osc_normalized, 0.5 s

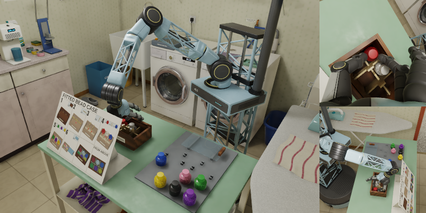R 674 -68 900, -30 -42 -86, -94 27 20, 29, tips 0 -27 175, 30 104 172, 0 25 178, -30 104 172. Camera 1099 1036 1670, -45 -74 -51, -86 51 1

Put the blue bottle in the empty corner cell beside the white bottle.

[0.008, 0.032, 0.236, 0.000, 0.000, 0.000, 0.61, 0.000, 0.000, 0.000, 0.000, 0.110, -0.075, 0.000, 0.008, 0.001, 0.000, 0.112, -0.075]
